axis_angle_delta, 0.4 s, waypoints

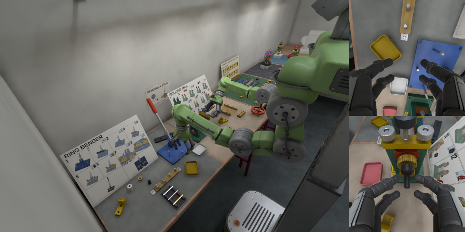R 572 -87 93, -2 68 -73, 100 3 0, 28, tips 18 -22 146, 18 22 146, -18 23 146, -18 -23 146. L 480 301 110, 0 0 -100, 99 13 0, 54, tips 19 34 147, 18 -35 146, -18 -34 146, -18 34 147. Base. Camera -21 799 841, 61 -55 -58, -71 -71 -7

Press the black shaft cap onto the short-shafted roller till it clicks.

right position: 0.0 0.0 0.0; gripper: 1.5; thumb: 0.0 0.8 0.0; index: 0.0 -0.7 0.0; middle: 0.0 -0.6 0.0; ring: 0.0 0.8 0.0
left position: 0.0 0.0 0.0; gripper: 5.4; thumb: 0.0 0.0 0.0; index: 0.0 -0.1 0.0; middle: 0.0 0.0 0.0; ring: 0.0 0.0 0.0
base: 0.0 0.0 0.0
